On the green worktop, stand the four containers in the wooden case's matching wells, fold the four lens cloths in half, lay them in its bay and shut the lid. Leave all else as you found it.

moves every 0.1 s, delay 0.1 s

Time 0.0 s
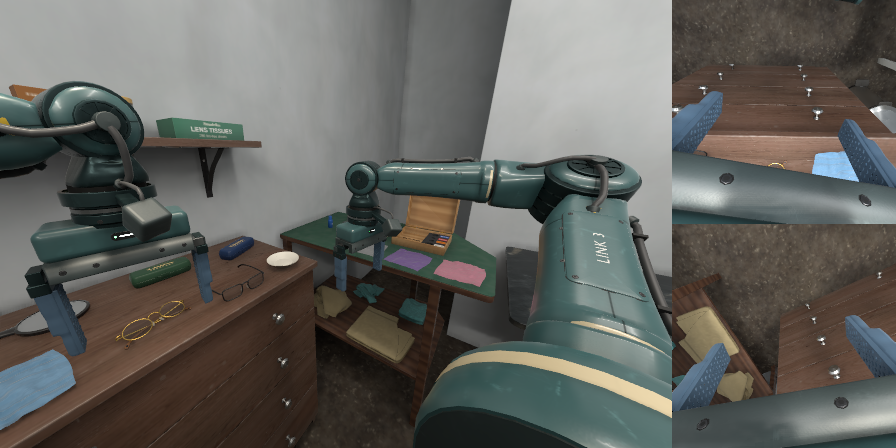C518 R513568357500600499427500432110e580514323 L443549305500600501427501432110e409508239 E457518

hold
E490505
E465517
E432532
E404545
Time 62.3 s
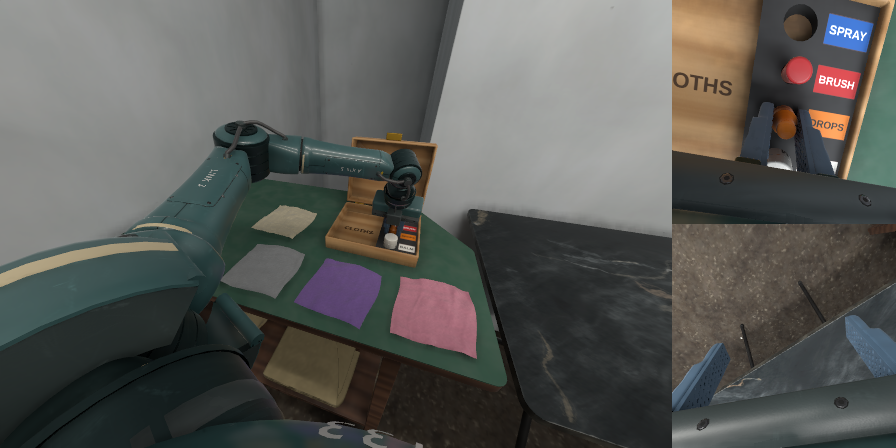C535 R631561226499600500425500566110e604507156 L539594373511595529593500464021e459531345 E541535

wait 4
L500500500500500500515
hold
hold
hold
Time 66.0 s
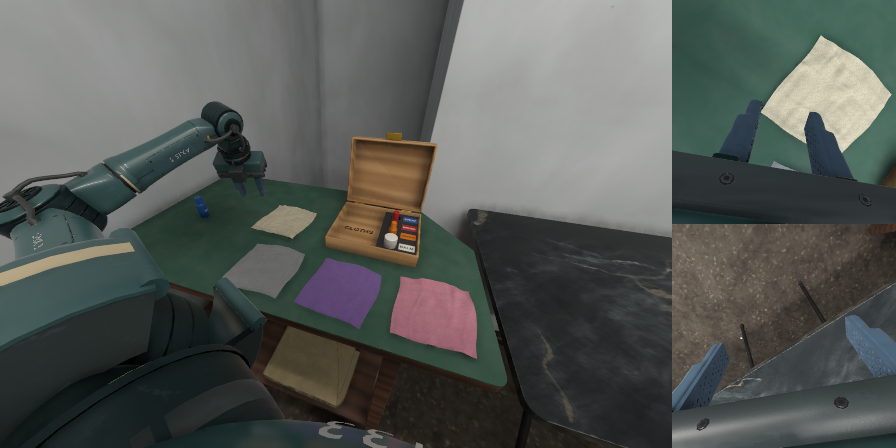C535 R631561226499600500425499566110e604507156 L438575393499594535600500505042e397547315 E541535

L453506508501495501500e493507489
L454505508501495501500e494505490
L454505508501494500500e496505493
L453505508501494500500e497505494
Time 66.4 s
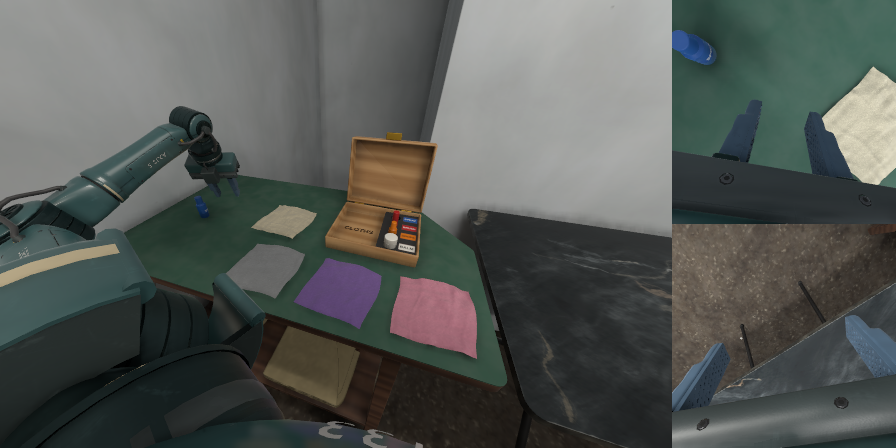C535 R631561225499600500425499566110e604507156 L418577396496594535599500512042e394550310 E541535

L455505507501495500503e498502497
L460505506500496501500e499500498
L468504505500496501500e500499500
L478502504e501501501
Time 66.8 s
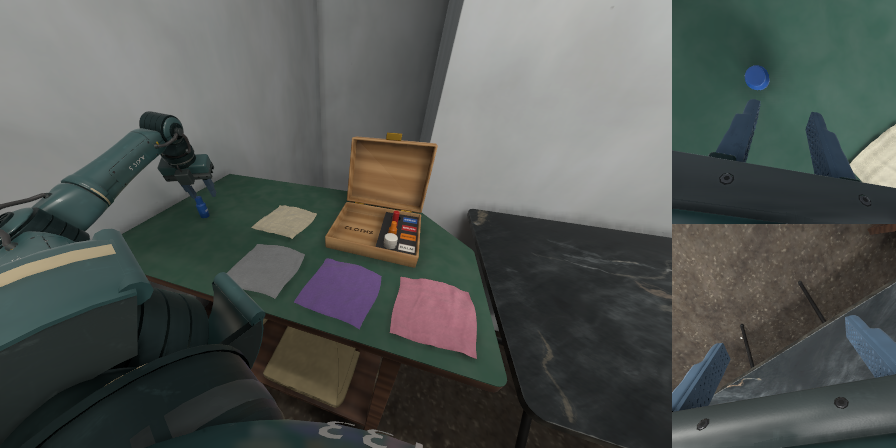C535 R631561226499600500425500566110e604507156 L399580399494593535598499519045e393551309 E541535

L486501503501498500500
L493501501
hold
L500500500
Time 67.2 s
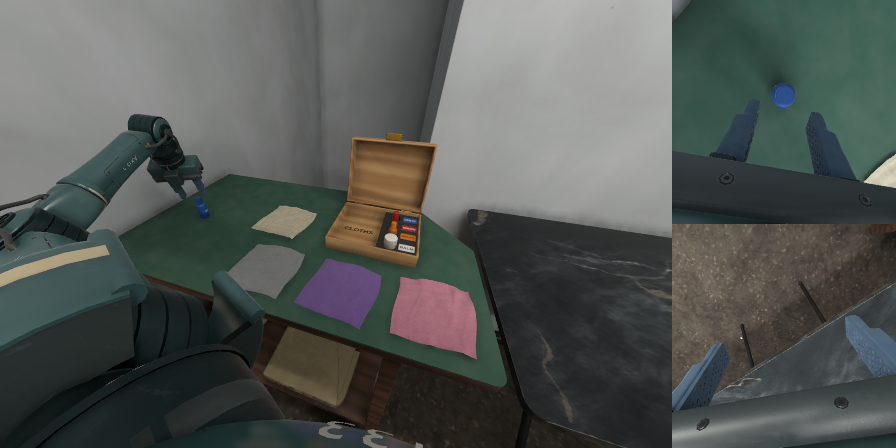C535 R631561225499600500425500566110e604507156 L392581400493593535597499522045e394552309 E541535

hold
hold
L500504502
L500508503
L500514505499500500500
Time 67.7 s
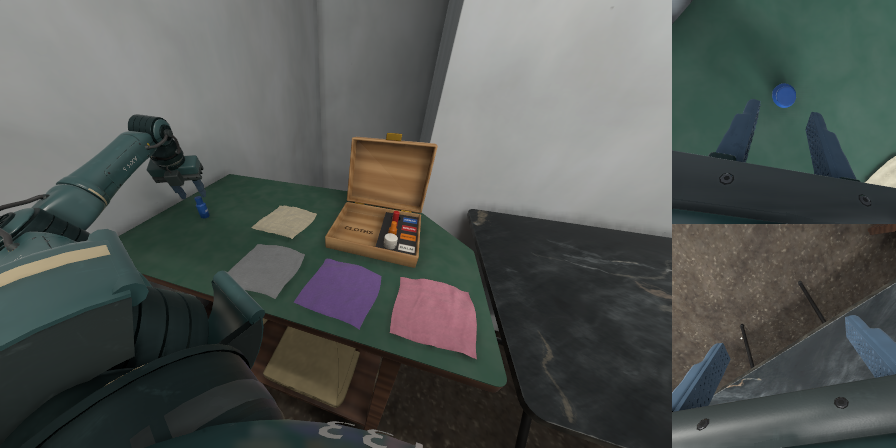C535 R631561226499600500425500566110e604507156 L392581401492593536597499523045e394552309 E541535

L499519506
L499521507
L499520507500500501500
L499517506
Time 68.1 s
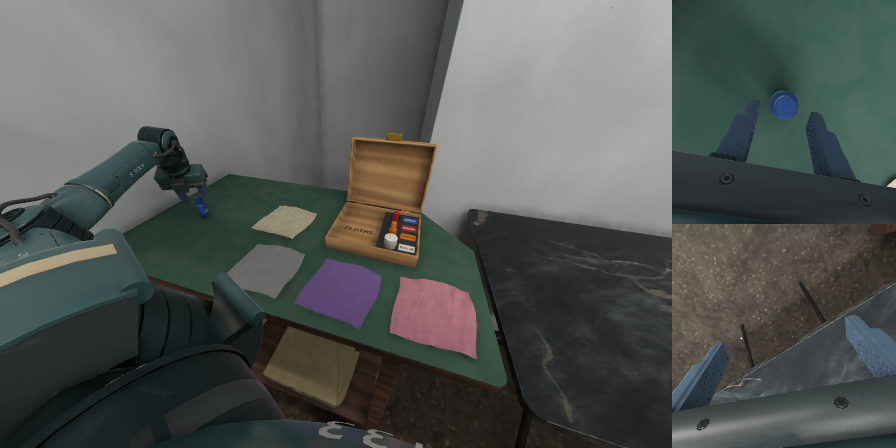C535 R631561225499600500425500566110e604507156 L391589403492594535597500523045e394551310 E541535

L499514505
L499510504
L499506502
L500503501
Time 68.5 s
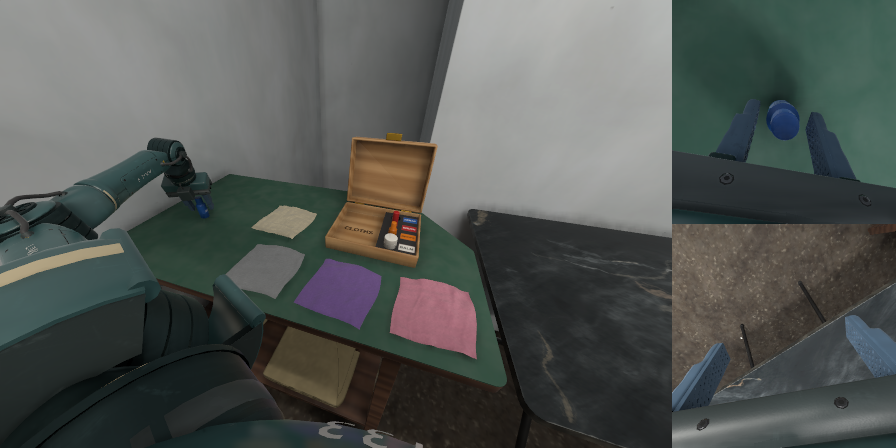C535 R631561225499600500425500566110e604507156 L391595405491593535597501523045e395550311 E541535

hold
hold
hold
L500499500500500500496
hold
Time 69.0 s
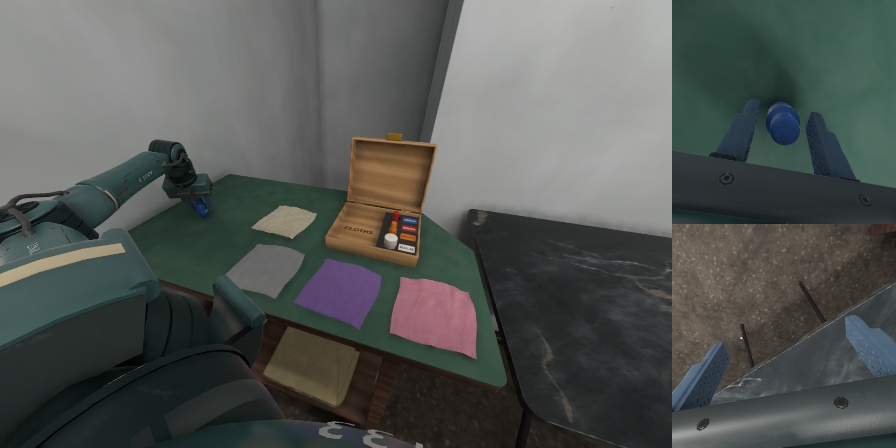C535 R631561225499600500425500566110e604507156 L391596406491593535597501523045e395550312 E541535

L500500500
L500500500500500500496
hold
L500500500500500500496
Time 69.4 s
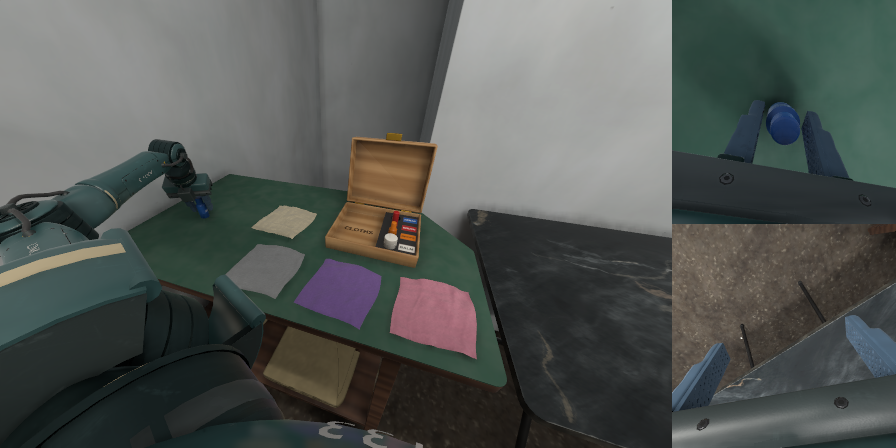C535 R631561225499600500425500566110e604507156 L391596406491593535597501523037e395550312 E541535

hold
L500500500500500500496
hold
L500500500500500500496
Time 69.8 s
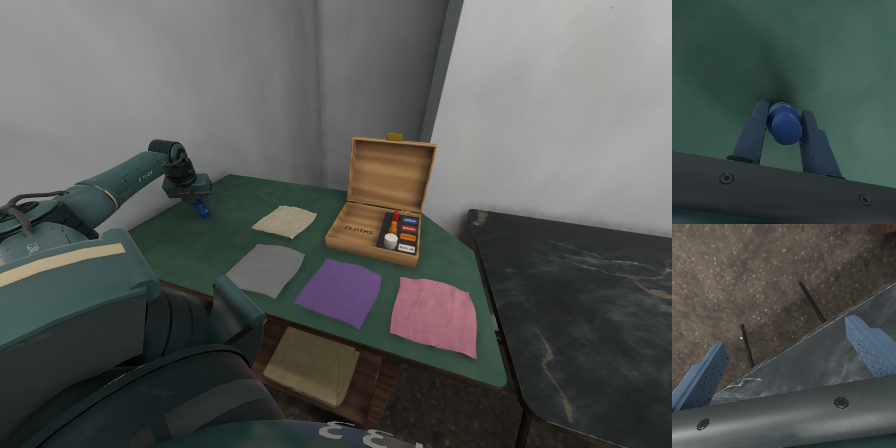C535 R631561225499600500425500566110e604507156 L391596406491593535597501523029e395550312 E541535

hold
L500500500500500500496
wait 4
L501492500
L503481499
